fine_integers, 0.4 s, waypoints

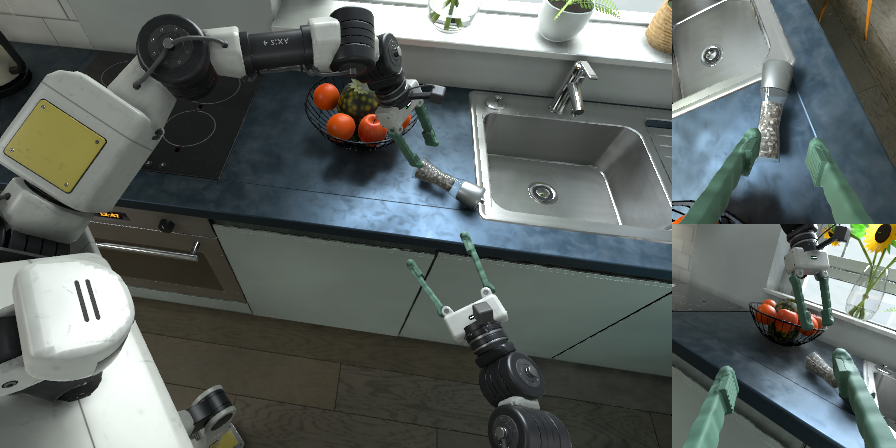R 701 -56 122, 32 95 -2, 85 -28 45, 100. L 846 150 151, 37 -37 -86, -92 -27 -28, 49. Camera 312 -226 769, 34 44 -83, 80 -60 1
70056,-5601,12160,-12555,-14564,-17517,10000,84598,14983,15074,23191,-18550,8222,4904

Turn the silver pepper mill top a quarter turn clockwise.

70072,-5597,12066,-12559,-14555,-17514,10000,90145,13375,6066,23189,-18550,8214,4904
